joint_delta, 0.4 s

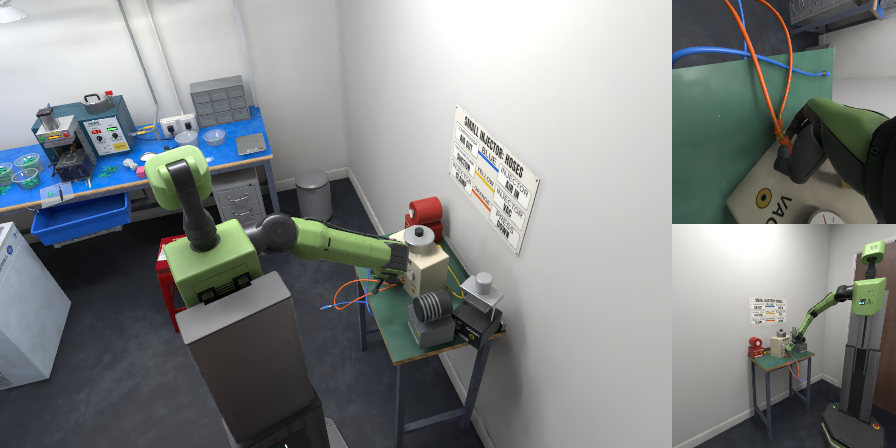R joints -45 57 79 -28 26, 160 -637 840, -30 -63 -72, 93 -3 -36, 1, tips 19 36 105, 18 59 107, 6 45 63, -11 43 56. Torso joints 859. Base. Camera -751 49 2131, 69 -33 -65, -49 -87 -7

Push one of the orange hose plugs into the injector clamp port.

R486508515491512499t498512493i503487493m500500499r500501499 B500500500
